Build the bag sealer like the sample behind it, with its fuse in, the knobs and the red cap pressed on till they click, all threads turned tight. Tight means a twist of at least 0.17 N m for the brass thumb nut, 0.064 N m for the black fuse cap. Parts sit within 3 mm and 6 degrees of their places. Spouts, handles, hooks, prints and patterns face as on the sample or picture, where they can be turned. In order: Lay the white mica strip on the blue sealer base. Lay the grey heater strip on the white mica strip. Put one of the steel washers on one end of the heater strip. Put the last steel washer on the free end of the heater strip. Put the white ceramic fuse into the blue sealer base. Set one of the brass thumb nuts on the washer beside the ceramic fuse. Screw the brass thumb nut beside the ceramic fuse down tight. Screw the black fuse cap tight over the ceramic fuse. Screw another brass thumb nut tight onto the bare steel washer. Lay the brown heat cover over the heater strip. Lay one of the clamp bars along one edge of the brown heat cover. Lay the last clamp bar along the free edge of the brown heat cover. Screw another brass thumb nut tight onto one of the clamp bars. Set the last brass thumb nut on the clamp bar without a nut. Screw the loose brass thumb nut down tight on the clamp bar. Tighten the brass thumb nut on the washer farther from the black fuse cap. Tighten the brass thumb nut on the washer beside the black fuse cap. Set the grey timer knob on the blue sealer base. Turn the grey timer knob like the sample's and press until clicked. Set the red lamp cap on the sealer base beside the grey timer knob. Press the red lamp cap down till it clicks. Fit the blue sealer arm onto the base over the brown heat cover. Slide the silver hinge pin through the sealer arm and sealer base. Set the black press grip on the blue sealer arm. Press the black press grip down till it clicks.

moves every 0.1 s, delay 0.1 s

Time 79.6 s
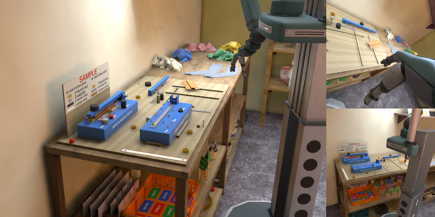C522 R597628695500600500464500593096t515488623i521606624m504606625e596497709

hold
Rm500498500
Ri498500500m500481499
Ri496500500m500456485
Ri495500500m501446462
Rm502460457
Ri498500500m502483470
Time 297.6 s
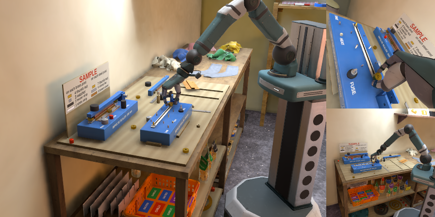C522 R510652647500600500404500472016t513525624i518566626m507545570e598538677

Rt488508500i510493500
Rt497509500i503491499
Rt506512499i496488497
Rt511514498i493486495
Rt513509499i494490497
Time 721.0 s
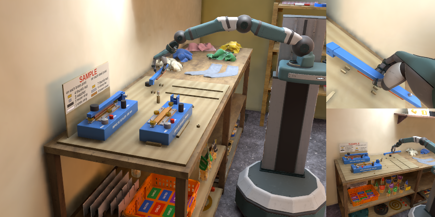C522 R495645764496599488405500532016t515530624i524560626m506561625e611574751

R501461500
R501470500
R500484500
R500494500
hold
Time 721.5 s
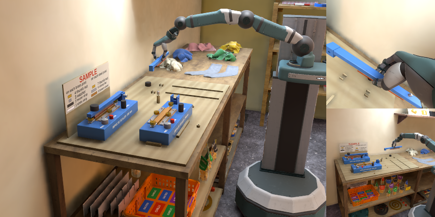C522 R495628764496599488405500532016t515530624i524560626m506561625e613569751

hold
hold
B503500500
B510500500
B519500499
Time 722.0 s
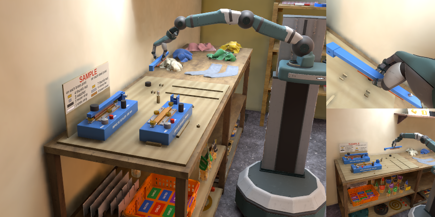C522 R495628764496599488405500532016t515530624i524560626m506561625e613569750

B527500498
B534500497
Ri497485494m500489495 B540500497
B546500497
B553500496
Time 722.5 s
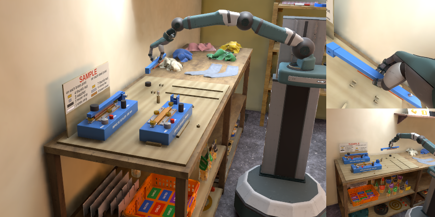C522 R490628749496599488405500533016t515530624i523560626m506561625e609569737

B558500496
B562500495
B566500495
B569500495
B572500495
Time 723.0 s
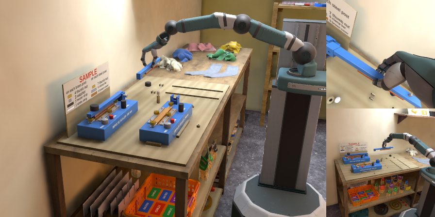C522 R481628721496599488406500534016t514530624i523560626m507561625e599569708

B574499495
B574499495
B573500496
B571500497
B571500495
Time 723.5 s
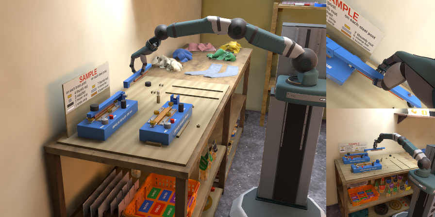C522 R468628687496599488406500535016t514529624i523560626m507561625e587569673

B568499495
B564499495
B560500497
B555500498
B549500497
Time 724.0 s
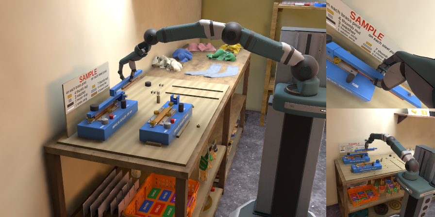C522 R457628658495599488407500537016t514529624i523560626m507561625e575569641

B543500496
B537500498
B530500498
B522500499
B514500499
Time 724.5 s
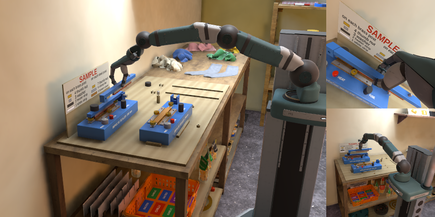C522 R450628641495599489407500538016t514529624i523560626m507561625e567569621

B506500499
B501500494
B500500482
R500498501 B500500465
R500499501 B500500450
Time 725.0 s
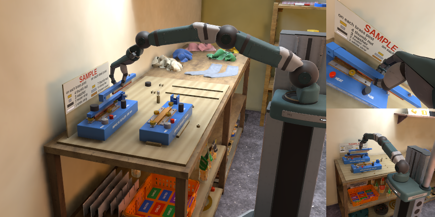C522 R450628646495599489409500541016t514529624i523560626m507561625e566569620

R501499502 B500500439
Rt504525491 B500500432
B500500428
B500500428
B500500432
